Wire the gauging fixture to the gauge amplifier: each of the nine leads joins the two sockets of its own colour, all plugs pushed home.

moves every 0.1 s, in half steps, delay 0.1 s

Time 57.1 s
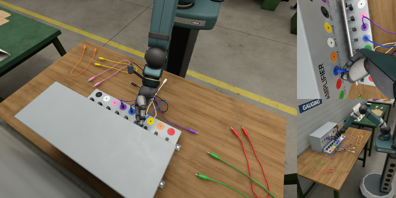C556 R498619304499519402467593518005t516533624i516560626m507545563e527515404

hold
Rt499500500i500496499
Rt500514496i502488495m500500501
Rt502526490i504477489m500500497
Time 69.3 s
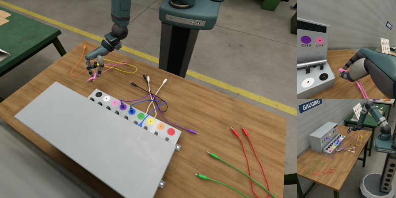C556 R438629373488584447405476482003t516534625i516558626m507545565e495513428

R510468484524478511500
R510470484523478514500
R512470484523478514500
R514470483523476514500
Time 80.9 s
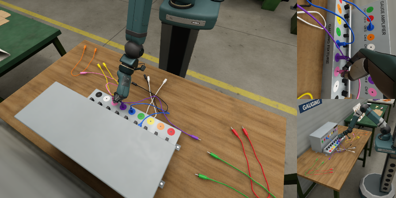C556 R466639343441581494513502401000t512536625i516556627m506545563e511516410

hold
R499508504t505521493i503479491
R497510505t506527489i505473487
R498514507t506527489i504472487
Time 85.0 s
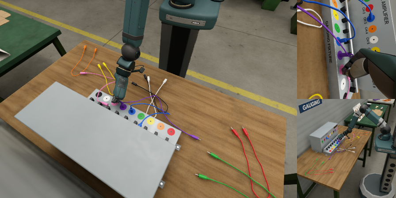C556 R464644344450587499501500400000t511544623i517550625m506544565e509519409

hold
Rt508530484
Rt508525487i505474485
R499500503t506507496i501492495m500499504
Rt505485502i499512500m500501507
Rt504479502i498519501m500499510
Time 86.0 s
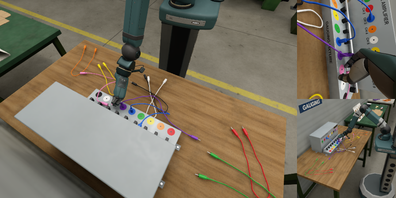C556 R464643344450587499502500400017t515525625i515570625m506544574e509519409

R501484497499496504500i500504500
R501482497499496504500i500497501
R501482497499496504500i501494501
R501482497i500493500
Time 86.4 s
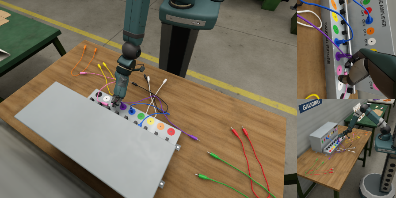C556 R464641344448586498504500400021t515524624i515577625m506543574e510517410

R504482499501496502500
R504482499501496504500i500498500
R501486497
hold
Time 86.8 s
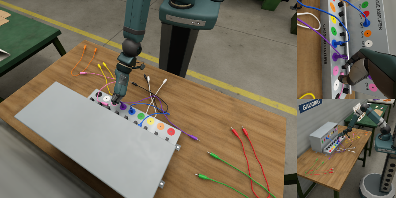C556 R465637343446584497506500400018t515524624i515571625m506543574e511514411

hold
R500500500
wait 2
R503490501t500504500i500495500
R504478501
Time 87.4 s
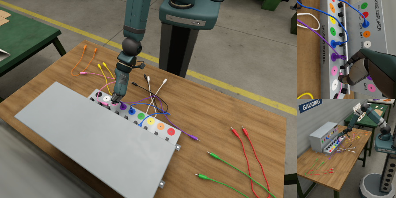C556 R465636343446584497507500400018t515524624i515570625m506543574e512514412

R504466501497504497500t500504500i500495500
R500464500495510491500i500496499
R489474499493518485500t501512497i502488496m500500498
R476486497490524480500t500503499i500496499m499500500
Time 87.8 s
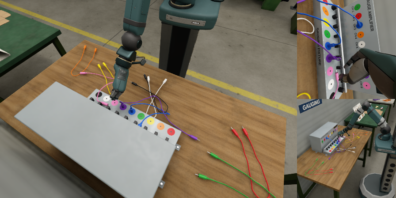C556 R465630343448586497504498400012t515528624i515565625m506543574e513510414

R468500498489528478500t500509498i501491498m500500498
R462504499489530478500t499494501i499507502m500500502
R460508500488530481500t500503500i500499500m501500500
R460506498488528481500t500494502i499507502m500500502
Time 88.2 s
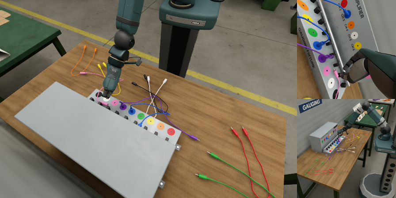C556 R459630343463593499481491402004t515533623i516560624m506543573e511511415

R460508500488528481500t500496501
R462506499488528481500
R468506500489524485500
R475504502492518488500
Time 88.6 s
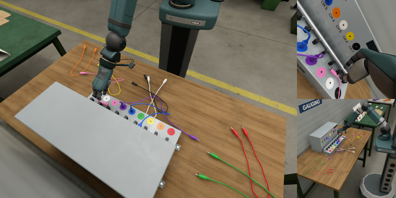C556 R452631342475597497460487409010t515529624i516564625m506543575e507514415

R485502500496510493500
hold
hold
hold
hold
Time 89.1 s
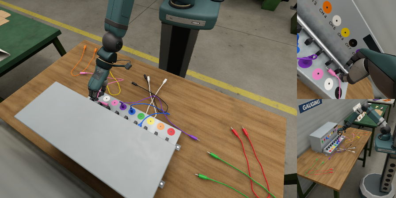C556 R449632342479598496454486412010t515529624i516564625m506543575e505515415

R506504498
R513510496500498500500
R519516494500496500500
R518520492
R513524494500498500500
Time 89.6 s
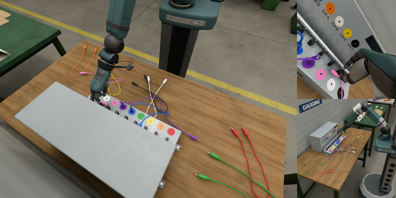C556 R452633342479598495455486412010t515529624i516564625m506543575e505516414

R505526496
R499528498
R497530499
R497526499
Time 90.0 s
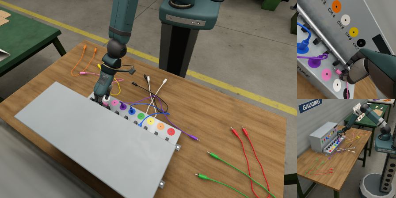C556 R453638341479598495456486411010t515529624i516564625m506543575e504519412

R498522501
hold
R500504500
hold
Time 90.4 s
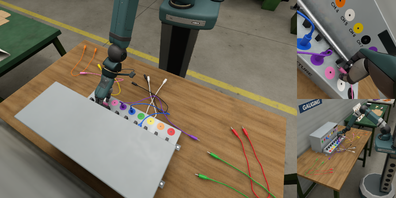C556 R453643341479598495456486411010t515529624i516564625m506543575e503522410

Rt500504500i500495500
R499502498
Rt500505500i500495500
Rt500504500i500495500
R500502500t500504500i500495500
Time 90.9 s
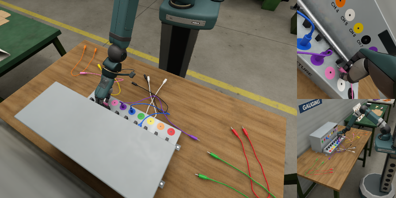C556 R453643340479598495456486411004t515532624i516559625m506543575e503523410

Rt500504500i500499500
Rt501502500i501496499m500500499
Rm500500498
R501504504503500497500m500500497
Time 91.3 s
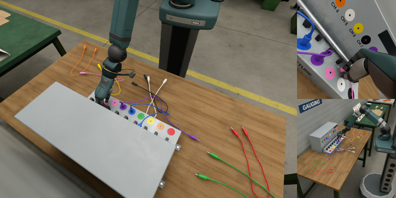C556 R453643340479598495456486411002t515534625i516558626m506543574e503523410

R506504513508500493500m500500497
R509504520508506487500
R509504520505516482500
R505504515497522478500
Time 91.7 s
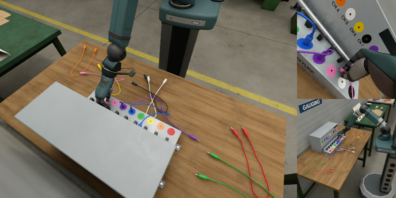C556 R454643342483599499454491412001t515534625i516558626m506544571e503522411

R502506512495528478500
R502506512493530477500
R502506512491530480500
R502506512490530480500
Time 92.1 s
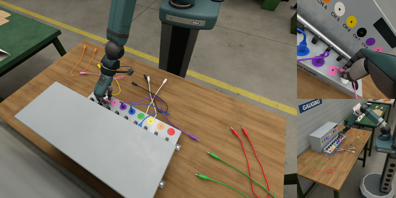C556 R455643345498600497438497422001t515534625i516558626m506544571e503521412

R501506510488530481500
R501506510486530483500
R499506509484530484500
R499506509483530485500
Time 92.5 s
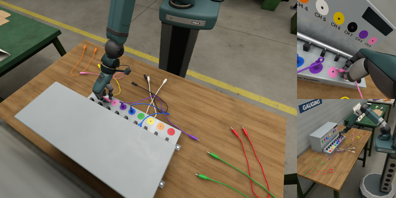C556 R455643346509599487423499436002t515534625i516558626m506544571e502520413

R501508508481530485500
R501506508479528488500
R501506508477528488500
R502508508477528488500
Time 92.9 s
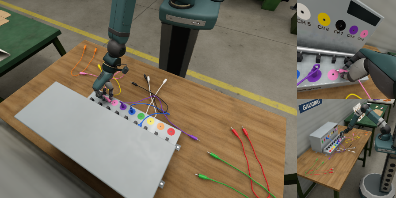C556 R455643346514595471411499454002t514534625i516557626m506544571e501520414

R502508508476526489500
R502508508474526489500
R502508508472524492500
R502508506470522493500
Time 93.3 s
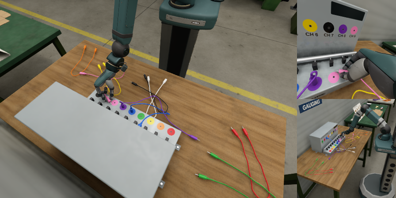C556 R455643347514587452404499471002t514534625i516557626m506544571e501521414

R502510506470522493500
R504510505468520493500
R504510505467518496500
R504512505467516496500
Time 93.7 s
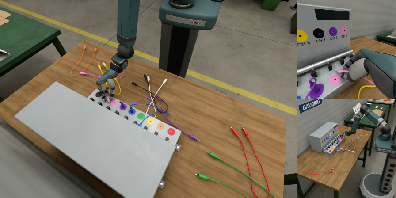C556 R455644347509574434401500486002t514534625i516558626m506544571e499525412

R502512506465516496500
R501510504472512498500
hold
hold
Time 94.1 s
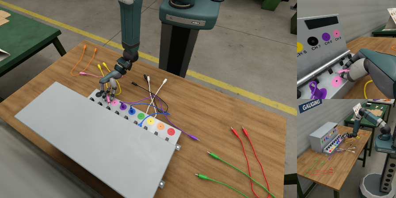C556 R455644347503557418400500496002t515534625i516558626m506544571e497531410

hold
R503494503t501505498i500493497m500500499
R506482505t502510497i501489496m500500497
R508466506500500500500t502512496i502486495
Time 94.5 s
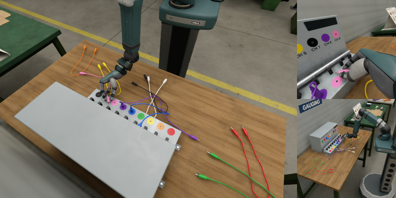C556 R455644347502556417400499497002t515534624i516558626m506544571e497532410

R508454506t501508497i501492497m500500497
R508446506503496503500t501505498i501495498m500500497
R510446505507494508500m500500497
R509452501513490515500m500501498
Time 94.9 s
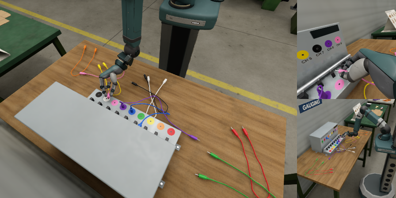C556 R457635349502557418400499496001t516534624i516557625m506544567e499524413

R508462499516486518500
R507474496519484521500
R506482494522482524500
R506488492522480524500
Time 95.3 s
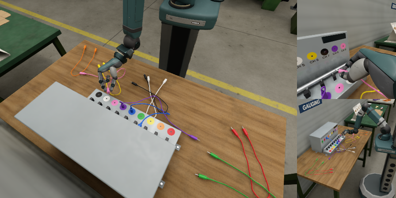C556 R459627349502566424402487487002t516534624i516557625m506545565e503516416

R505488490522480524500
R506490492520480525500
R506490492520480525500
R506492492520480525500
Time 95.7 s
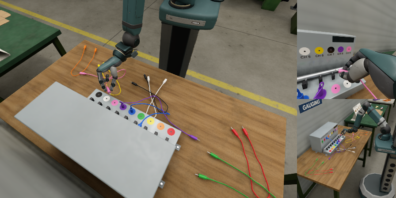C556 R459626348499577436408474470002t516534624i516557625m506545565e505513418

R506492492520480525500
R506490494520480525500
R506490494522480524500t499505499
R508490493522480524500
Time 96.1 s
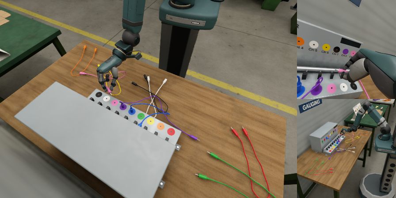C556 R460624347492585448419464453002t516534624i516557625m506545565e507510418

R508492491520478525500
R508492491521478527500
R508492491521478527500
R508492493519480526500
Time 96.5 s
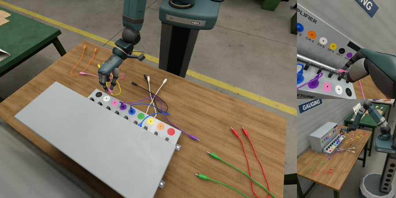C556 R461623346482590460435459436002t515533624i516556625m506545565e510508419

R508492493519480526500
R508492493520478525500
R508492493520478525500
R508494493519478526500
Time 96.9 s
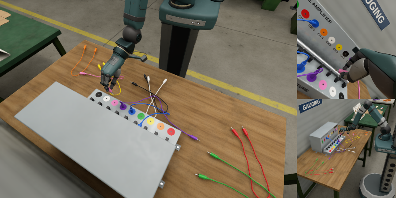C556 R462621345471591469454459422002t515533624i516556625m506545565e512507419

R508494493519478526500
R508494493519478526500
R509494495519478526500
R507504496519478526500
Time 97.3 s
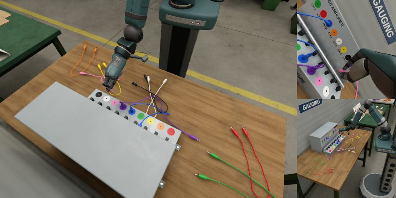C556 R463620344458588476474464411002t515533624i516556625m506545565e514506419

R507516496519478527500
R505532496519478526500
R506544498519480526500
R504552499515482522500
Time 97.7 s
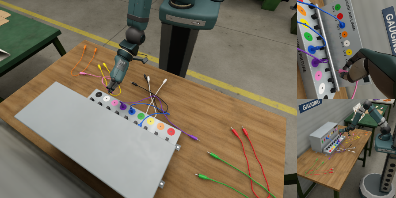C556 R464622343445581481495473404002t515533624i516556625m506545565e514507417

R504554499512486517500
R502546499507492510500t501506498i501496499
R502532499504494507500
R501516502
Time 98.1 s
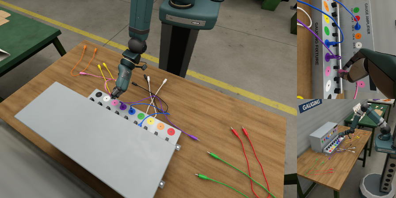C556 R465633343437575482507482402002t515533624i516557625m506545565e511515411

R500506500
R500502500
hold
hold
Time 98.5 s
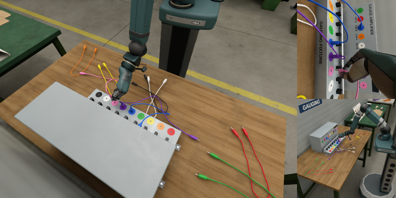C556 R465635343436574482509483402002t516534624i517557626m506545565e511516410

R501506502498494513500
R501514504495490525500
R503520501495488531500t500505499i500494498
R503518501495488531500i500495498
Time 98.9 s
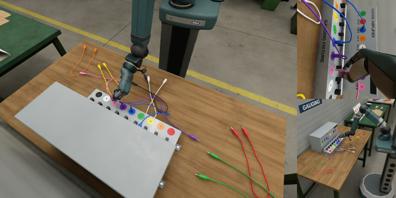C556 R465636343429567477515483403002t516534624i517557626m506545565e510519409

R501514502496492522500
R500512500
R499510498m500499501
R500510500t500504499i501494499
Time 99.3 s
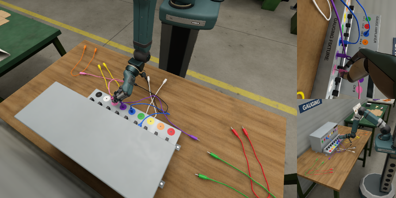C556 R464639343422557472522483404002t516534624i516557625m506545565e508525405

Rt500505499
Rt500506499i501492498m500500499
Rt501508498i502490497m500501498
Rt501509497i502489496
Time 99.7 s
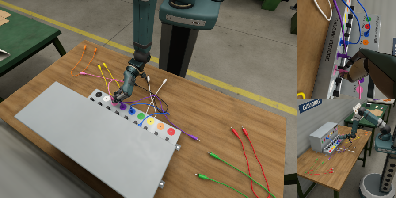C556 R465639343422556472522483404001t515535624i516557626m507544566e508526405

Rt501511497i502487496m500501498
R500498500i502487495
R501494502
R501492502t501512496i502487495m500500499
R501494504t501507498i501493498
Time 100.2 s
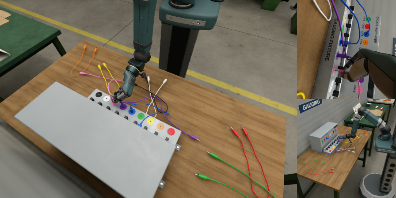C556 R465639343422557472522483404001t514534624i516555625m507545563e509525405

R501500504t501506499i501495499m500499501
R501506502m500499502
R500510500t501506498
R499510498m500500502
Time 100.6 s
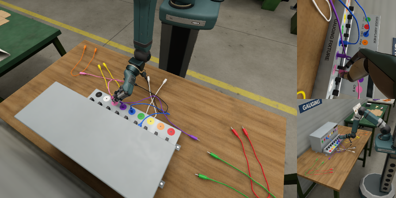C556 R465639344422557472522483404001t515534625i516556626m507544564e509525405

hold
Rt502507498i501492497
hold
R501504502
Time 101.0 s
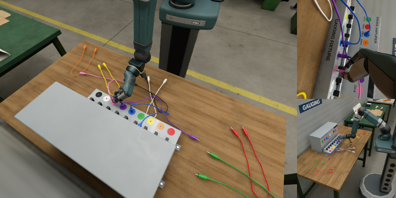C556 R465639343422556472522483404001t514534624i516556626m507544566e508526405

R501502502
R500494500498502494500m500500501
R498480501494506487500
R498462501490510482500
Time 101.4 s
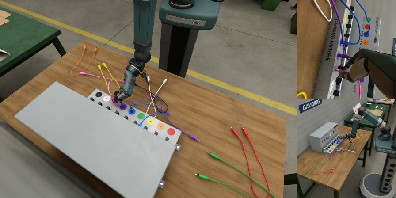C556 R465639344423557472521482404001t514534624i516556626m507544566e508525405

R498450501488512476500
R498444501485514473500t501506499i501494498
R497444503485516471500m500500499
R497454505484516469500
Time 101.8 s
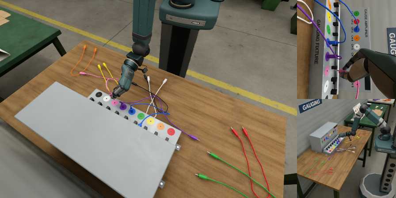C556 R465630344431567473510472405001t515534624i516556626m507544567e511517410

R502470506482516470500
R505486509482516470500
R506500513482516470500
R507508515482516470500
